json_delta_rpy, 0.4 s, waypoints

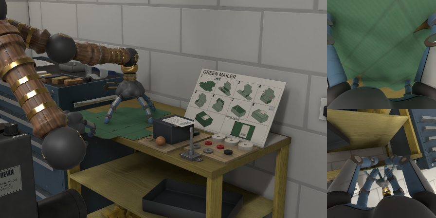R 486 -15 9, 70 43 -57, 17 67 72, 35, tips 0 -27 179, 27 0 179, 0 27 179, -27 0 179. L 796 101 -1, 0 -1 -100, -11 99 -1, 195, tips 0 139 161, 142 0 160, 2 -134 164, -141 0 160. Base. Camera -287 -1484 573, 60 75 -27, 78 -63 0

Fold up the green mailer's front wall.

{"right": {"position": {"x": 0.1, "y": -0.3, "z": 0.1}, "thumb": {"thumb_x": 0.0, "thumb_y": -0.3, "thumb_z": 0.4}, "index": {"index_x": -0.2, "index_y": 0.0, "index_z": 0.3}, "middle": {"middle_x": 0.0, "middle_y": -0.3, "middle_z": 0.3}, "ring": {"ring_x": -0.1, "ring_y": 0.0, "ring_z": 0.0}}, "left": {"position": {"x": -1.1, "y": -3.4, "z": 11.1}, "rotation": {"roll": 0.6, "pitch": 0.1, "yaw": -0.8}, "thumb": {"thumb_x": 0.0, "thumb_y": 2.0, "thumb_z": -1.0}, "index": {"index_x": -2.8, "index_y": 0.5, "index_z": 1.2}, "middle": {"middle_x": -4.1, "middle_y": 2.6, "middle_z": 2.6}, "ring": {"ring_x": 1.4, "ring_y": 0.6, "ring_z": 0.4}}, "base": {"forward": 0.1, "left": 0.0, "turn_left": 0.0}}
